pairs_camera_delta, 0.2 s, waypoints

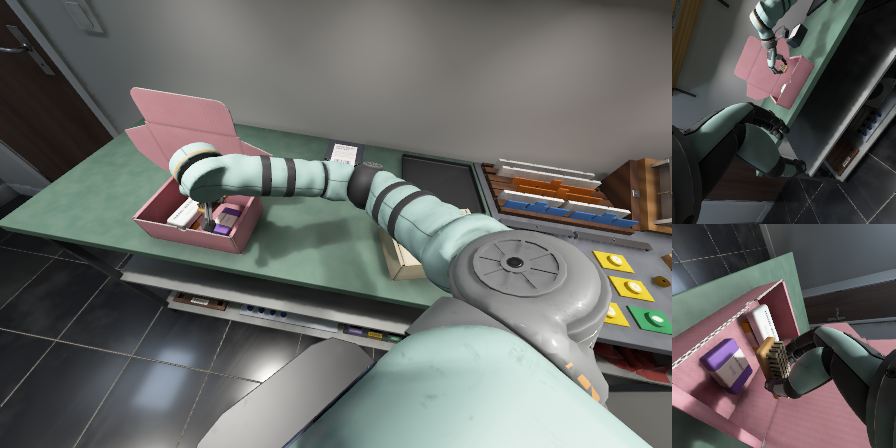R -291 -60 531, 6 17 98, -96 -25 10, 28, tips 13 19 104, 18 60 105, 3 58 105. L -498 227 210, -21 40 89, -33 83 -45, 43, tips 12 -11 104, 18 -67 105, 3 -67 105. Base. Head -36 47. Camera 514, 7 -60 -79

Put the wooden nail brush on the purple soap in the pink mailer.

R: position x=-2 y=+24 z=+32 rotation rx=-0.4 ry=+0.0 rz=+0.4 grip=-14 thumb thumb_x=+1 thumb_y=+14 thumb_z=-3 index index_x=-1 index_y=-10 index_z=-2 middle middle_x=+0 middle_y=-3 middle_z=-1 | L: position x=+0 y=+0 z=+0 rotation rx=+0.2 ry=-0.1 rz=+0.6 grip=+1 thumb thumb_x=+0 thumb_y=+0 thumb_z=+0 index index_x=+0 index_y=+0 index_z=+0 middle middle_x=+0 middle_y=+0 middle_z=+0 | base forward=+0 left=-1 turn_left=+0.0 | head pan=+0.1 tilt=+0.0
